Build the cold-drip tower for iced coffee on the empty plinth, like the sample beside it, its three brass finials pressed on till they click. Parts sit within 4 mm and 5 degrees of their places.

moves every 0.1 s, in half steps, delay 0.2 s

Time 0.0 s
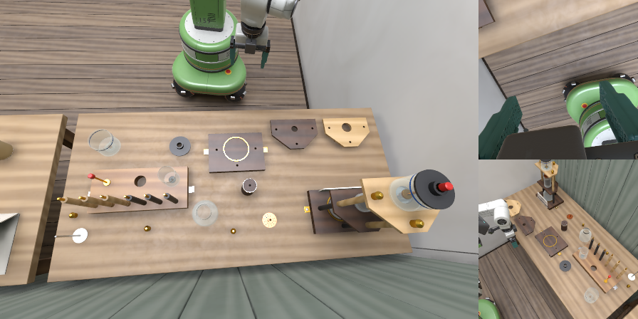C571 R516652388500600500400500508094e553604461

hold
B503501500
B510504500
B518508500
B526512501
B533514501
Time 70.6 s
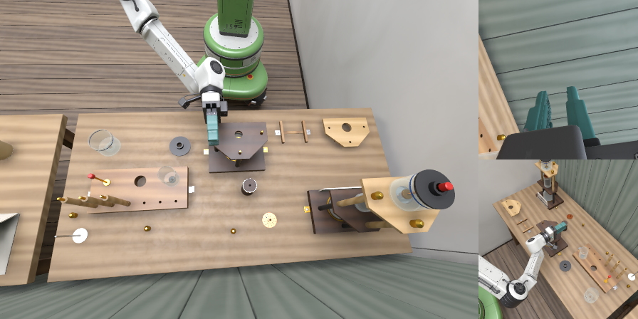C571 R489641307508500400499400500022e427612417

hold
R487506494510508493540
R474514489522516486540
R467520486527520483540
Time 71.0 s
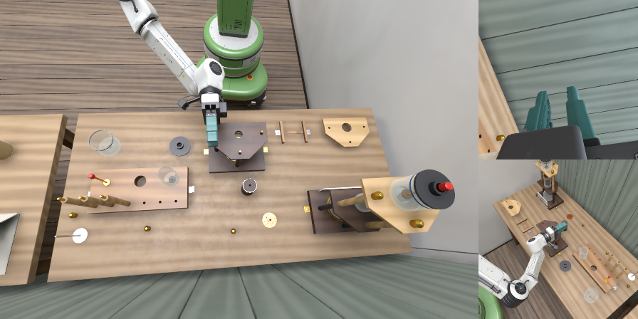C571 R489641307508500400499400500022e426612417

R468522487527520483540
R468522487529520482540
R468520487529520482538e498480482
R466522488527520483500e498476478
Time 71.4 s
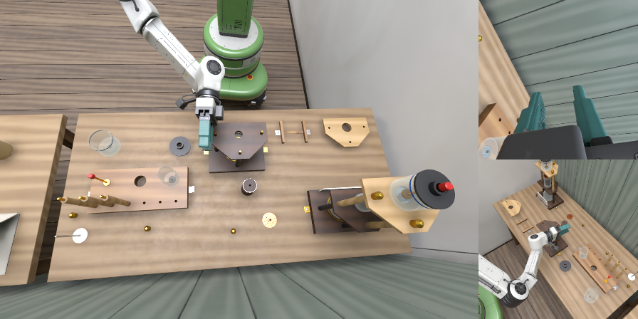C571 R483645304496517402487402484040e427612417

R467522490527520483500
R469522489529520482500
R469520489529520482500
R470520491529522482500
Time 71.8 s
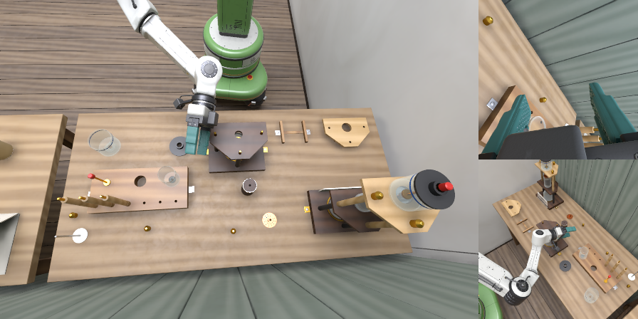C571 R476650302486537408471410468076e426608413

R470520491529522482500
R471522492527520483500
R470522491527520483500
R471522492529520482500
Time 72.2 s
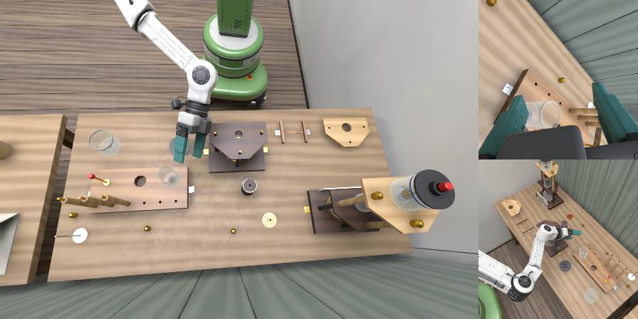C571 R470654300480557421454423456078e427603408

R471520492529520482500e508468468
R474520493529520482500
R474520493529520482500
R474522493529520482500
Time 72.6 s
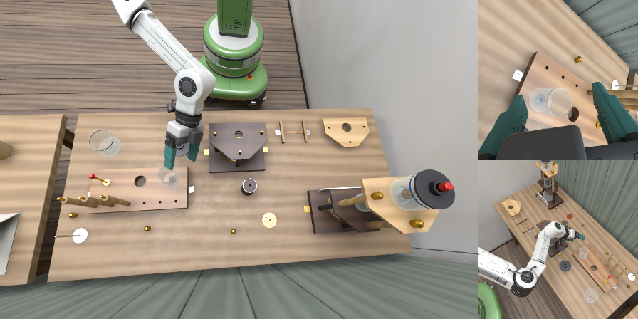C571 R464659298478574437438440450078e428598403

R472520494528520484500
R475522495528520484500
R477522494527520483500
R477522494529520482500
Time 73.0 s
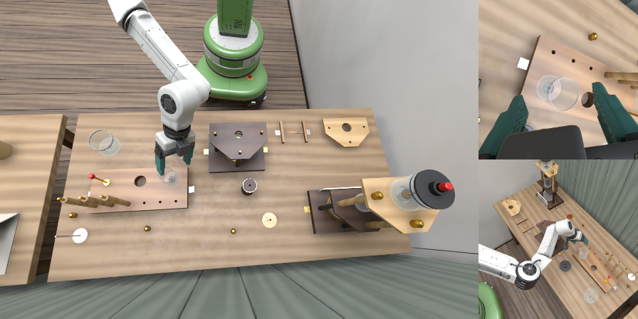C571 R458664296481588457424459450078e431594396

R478522495529520482500
R478522495527520483500
R481522496527520483500
R484524498527520483500
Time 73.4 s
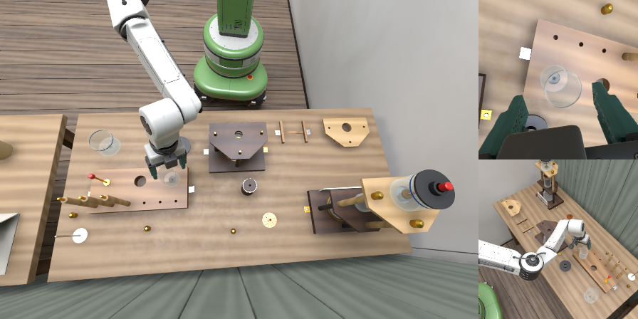C571 R453668295488597478413479456078e438592389

R490524499524518485500
R494516502515510490500
R498504501505504497500
hold
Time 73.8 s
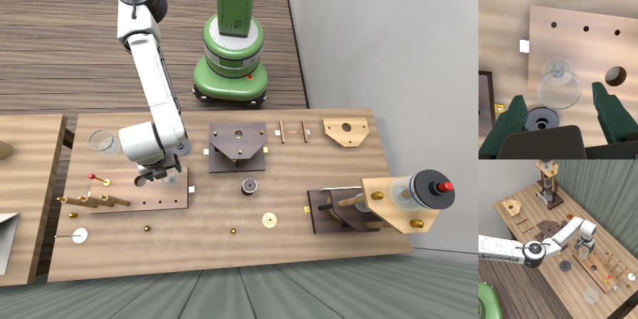C571 R450674294499600497406498466078e450594379

hold
hold
R497520499
R497542499501500502474
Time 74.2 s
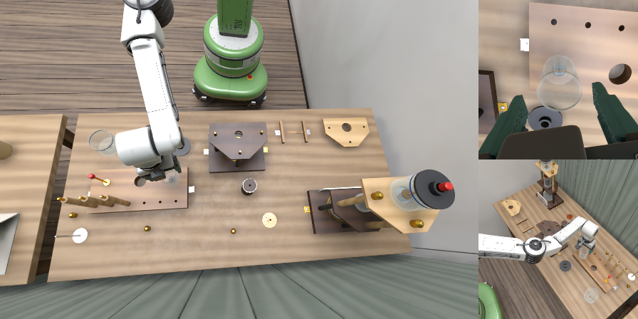C571 R450674294501600500405501468078e452594378

R500550500
R500540500
R500522500
R501508502
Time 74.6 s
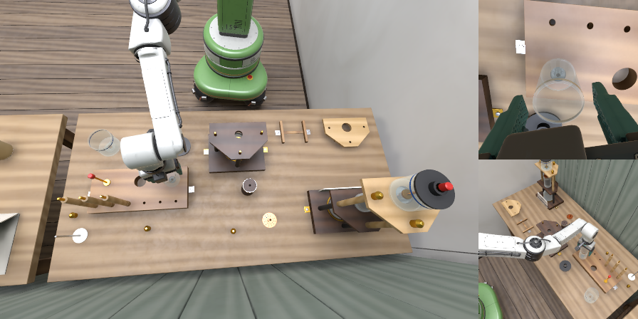C571 R450681294500600501405500468078e457597376

hold
hold
hold
R500478500e482480505
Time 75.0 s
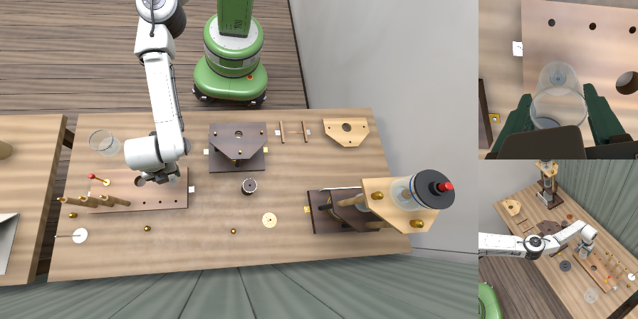C571 R449684294500600500405500468057e458599376

R500456500
R504432502
R514420507
R530410516
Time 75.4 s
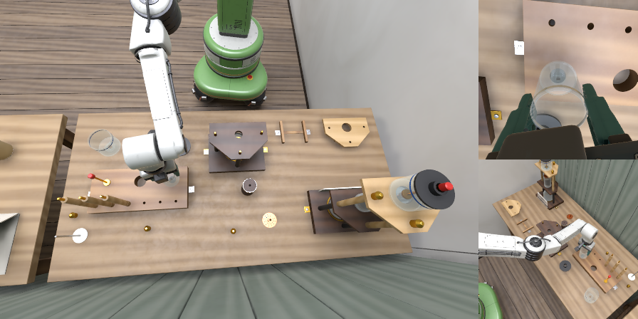C571 R449680294500600500405500468057e455596376

R545410526e448456526
R558414534e452454526
R567420538e464458521
R572428541e474466515
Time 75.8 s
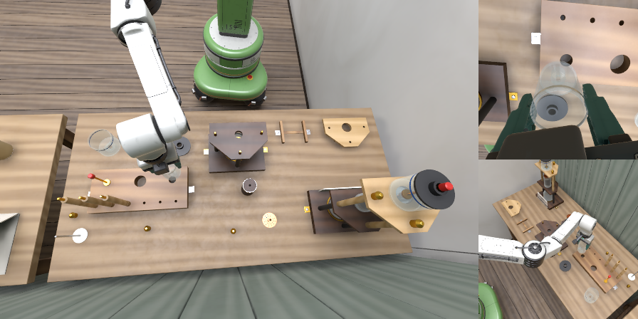C571 R455663297500600500405500468057e444588381

R578434543e480466513
R581440545e487472509
R584446546e492474505
R587452546e499476498
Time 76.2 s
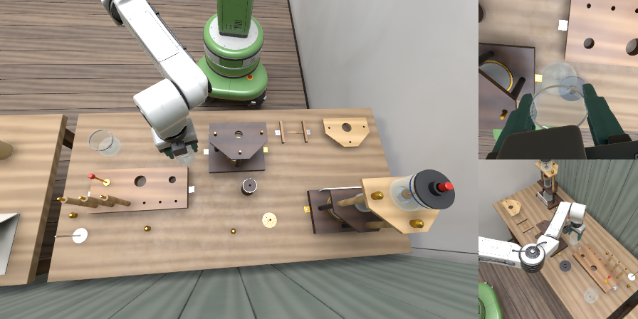C571 R470647306500600500405500468057e438580385

R591458548e504482495
R592466550e511484488
R593478552
R586502549
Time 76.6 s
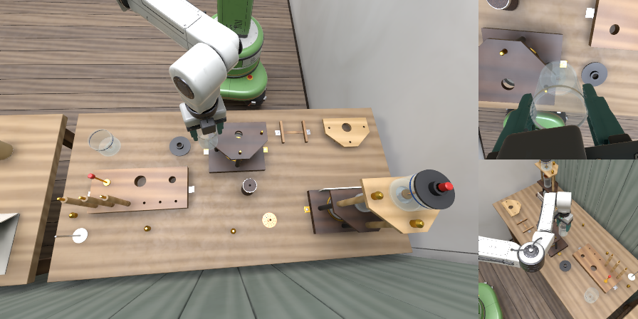C571 R488637315500600500405500468057e437575385

R574522540
R548540526
R525542513
R510526505
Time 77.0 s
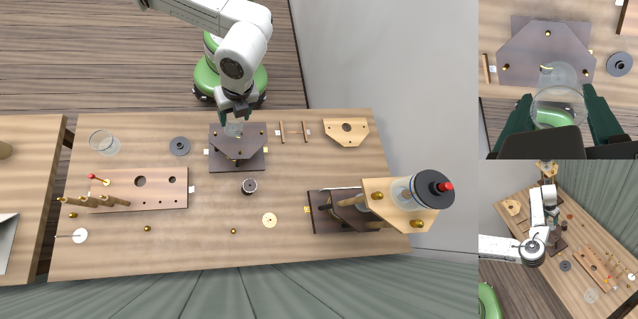C571 R505637325500600500405500468057e441576382

hold
R500498500
hold
hold
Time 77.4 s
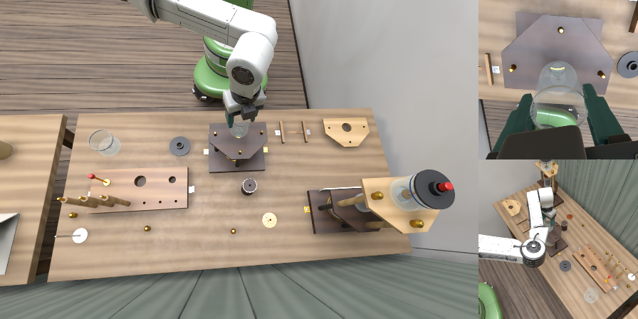C571 R509643327500600500405500468057e442580381

R499508498e500498500
R499520498e502502499
R499526498
R500526500
R501532502
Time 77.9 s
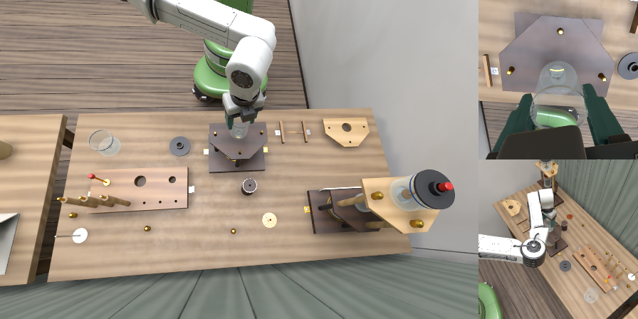C571 R509646327500600500405500468057e442580381

R499542503
R499542506
hold
hold
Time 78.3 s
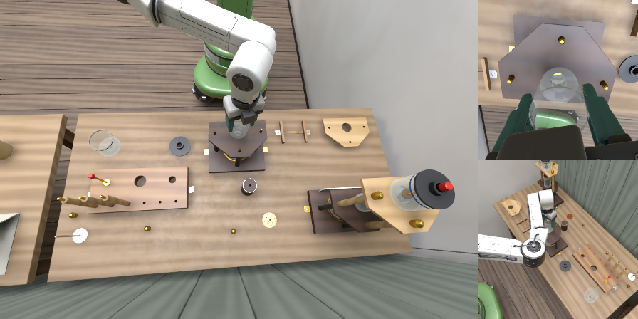C571 R509649326500600500405500468058e443581381

R500496500
hold
R500498500500500500513
hold
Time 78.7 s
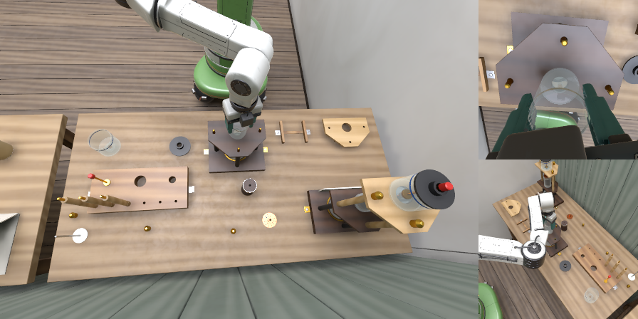C571 R509652327500600500405500468057e443584381

hold
hold
R500498500
hold
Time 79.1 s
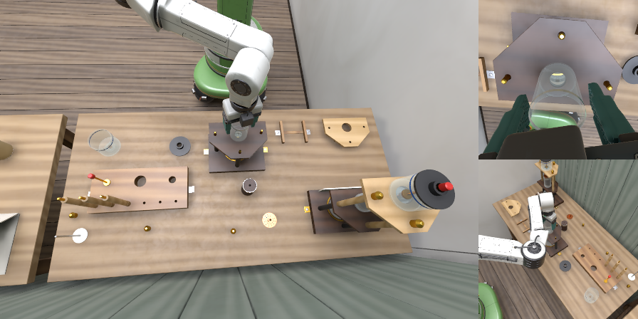C571 R509651327500600500405500468070e443584381

hold
hold
hold
hold
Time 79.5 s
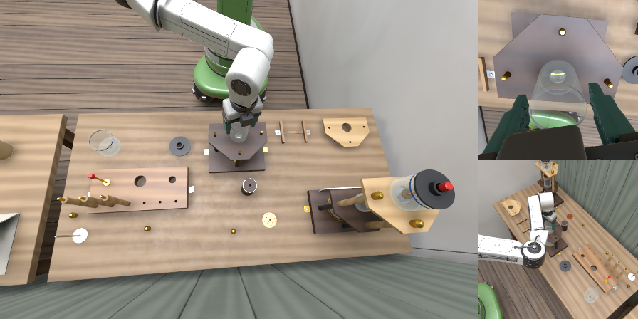C571 R509651327500600500405500468070e443584381

hold
hold
R500468500
R500438500
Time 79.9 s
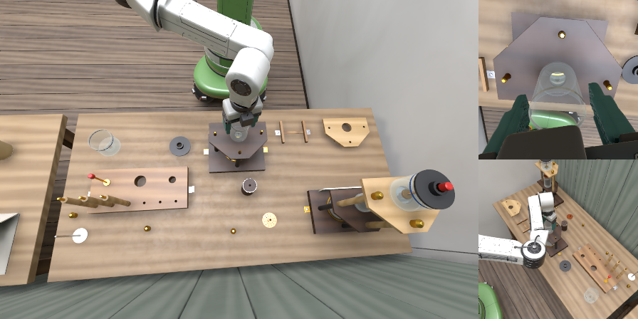C571 R509651327500600500405500468070e443584381

R498422501
R501432502e496456498
R500456500
hold
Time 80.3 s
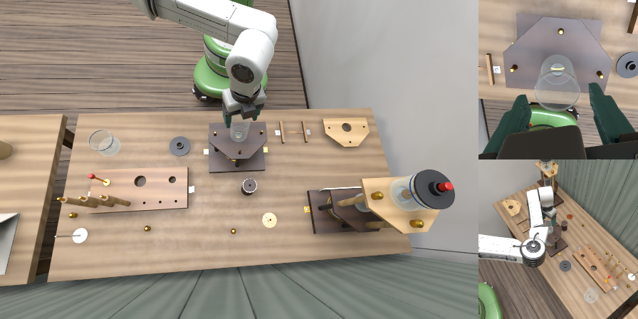C571 R509639327500600500405500468070e442579381

hold
hold
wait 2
B503498500
B507495500
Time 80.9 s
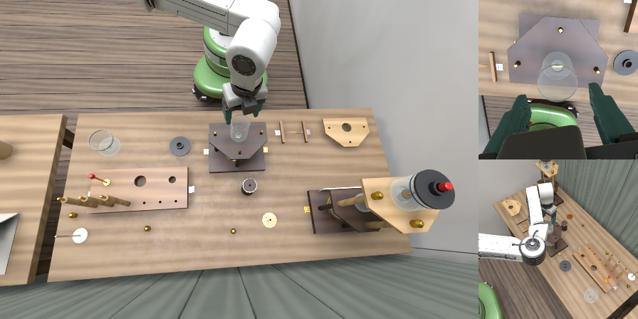C571 R509636327500600500405500468070e442575381

B512492500
B516490500
B519488500
B523486500
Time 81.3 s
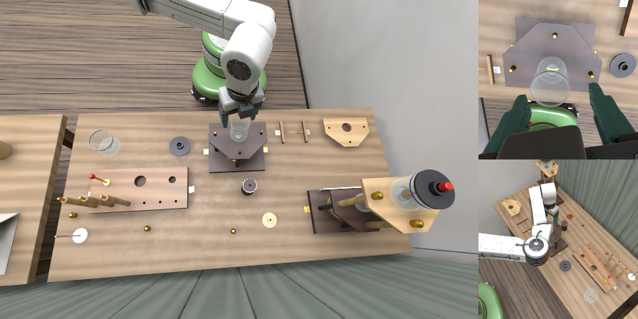C571 R506636323500600500405500468070e440575378

B526483500
R500500500 B529481500
B532480500
B534478500
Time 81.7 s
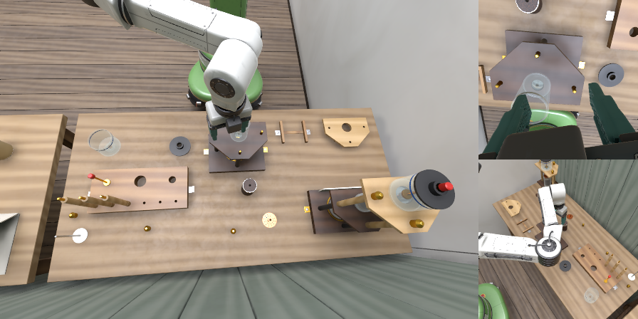C571 R498636313500600500405500468070e433575369

B536477500
B537476500
B538476500
B539475500
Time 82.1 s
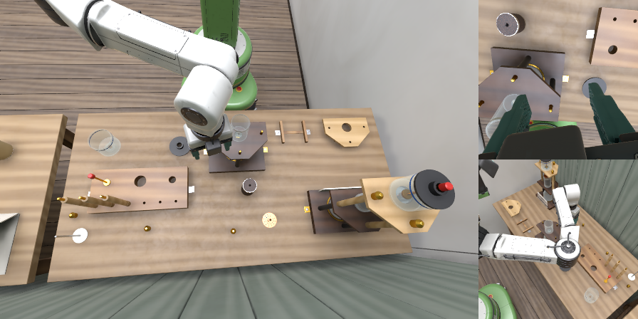C571 R487636299500600500405500468070e422575355

B539475500
B538476500
B537476500
B536477500
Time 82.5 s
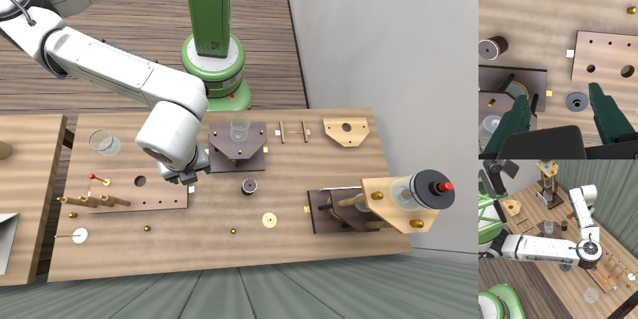C571 R475636282500600500405500468070e410575338

B534478500
B531480500
B529482500
B526483500
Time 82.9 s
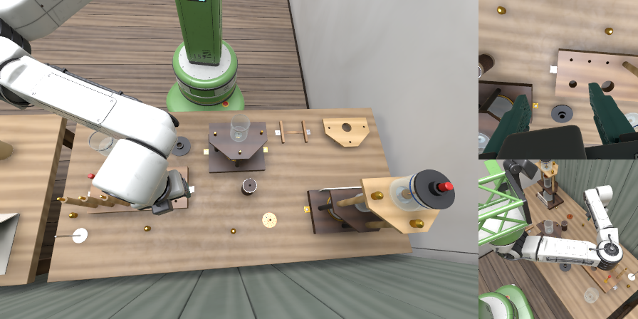C571 R463636266500600500405500468070e396575320

B523485500
B519488500
B515491500
B511493500
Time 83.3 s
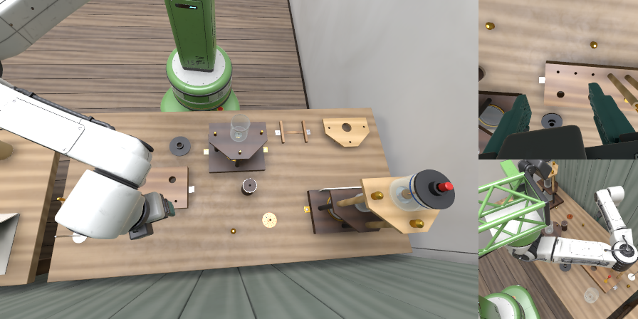C571 R456636257500600500405500468070e390575312

B507495500
hold
hold
hold
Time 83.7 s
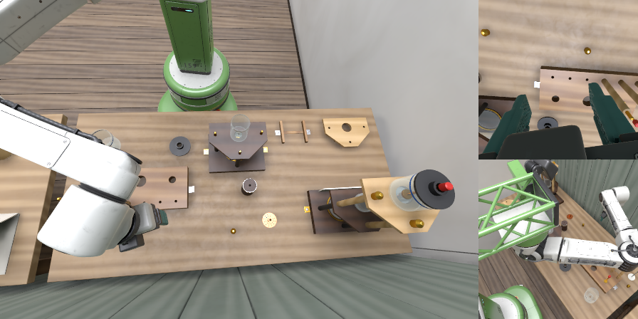C571 R453636253500600500405500468070e387575307

R480508499500502500460
R456516495500504500460
R429526493500506500460
R414532492500508500500e460516541
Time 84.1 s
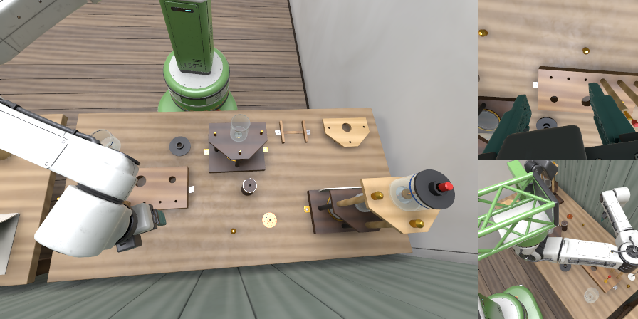C571 R451637253500600500405500469070e386575308

R404538491500510500500e459514543
R404540491500510500463e466516539
R404540491500508500500e468520540
R402540492498508501500e472518537
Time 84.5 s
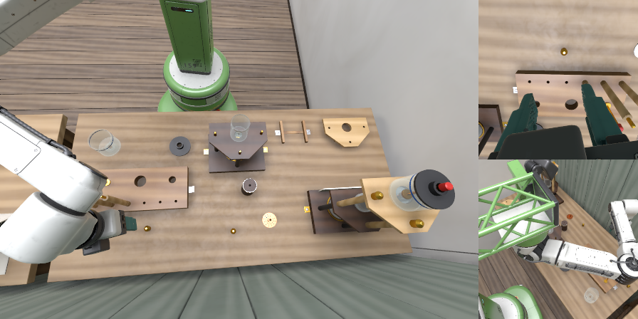C571 R433644251500600500403500474050e378578316

R401540490498510501500e475516535
R404540491500510500500e481518529
R404540491500508500500e484518527
R404542491500508500500e488518522
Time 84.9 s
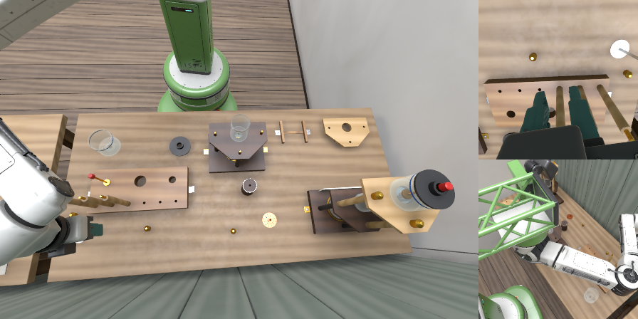C571 R412653249500600500402500481026e372582324

R405544490498510501500e492518517
R407546489498510501500
R408548490500510500500
R415550493500508500500
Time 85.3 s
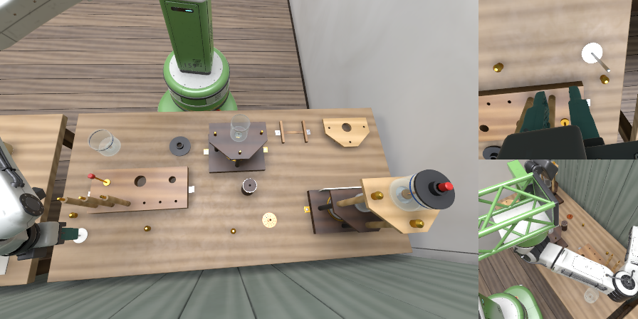C571 R392662247501600500401501487026e370586328

R435544495499506503500
R459534496499504503500
R482520498
R494506499500502500500
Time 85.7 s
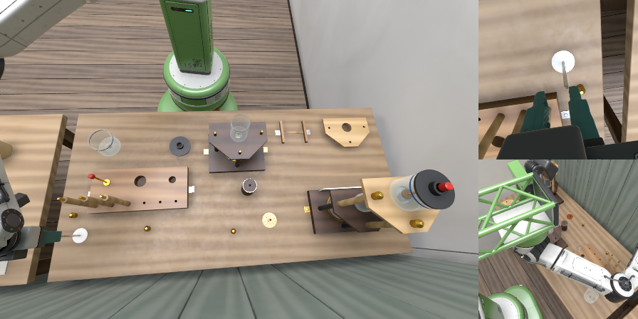C571 R376672246500600500400500493026e371592329

R500500500
hold
hold
R501520502e503502498
R499540503498500501474
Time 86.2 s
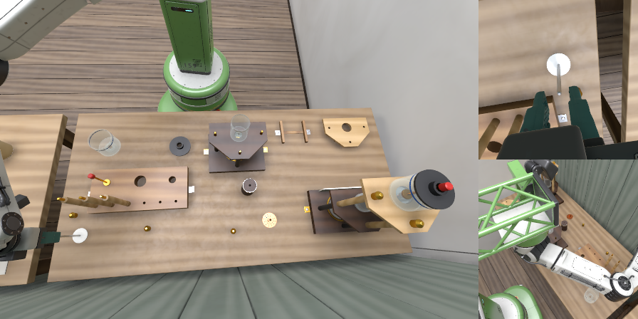C571 R375674245500600500400500494026e372593328

R499546503
R501540502
R500524500
hold
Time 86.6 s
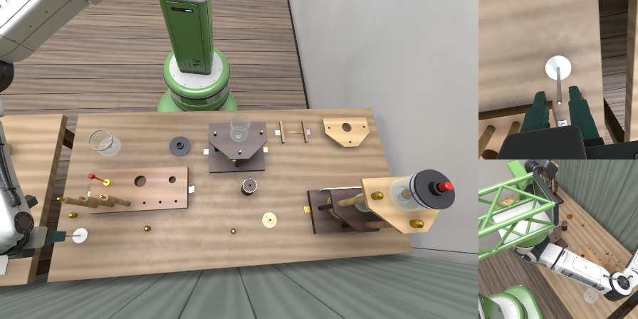C571 R375680246500600500400500494026e373596328

hold
hold
hold
hold
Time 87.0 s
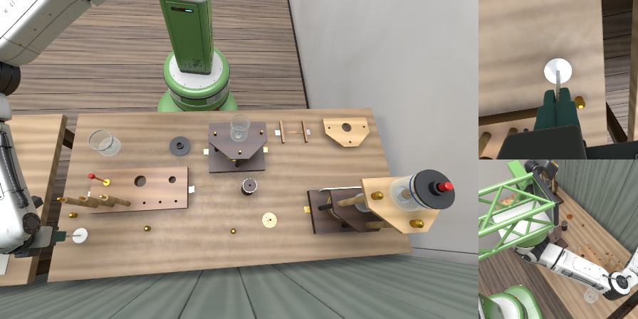C571 R375683246500600500400500494005e374598328

hold
R500498500
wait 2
R500474500
R500448500
R500418500e478454507
R500402500e477444508
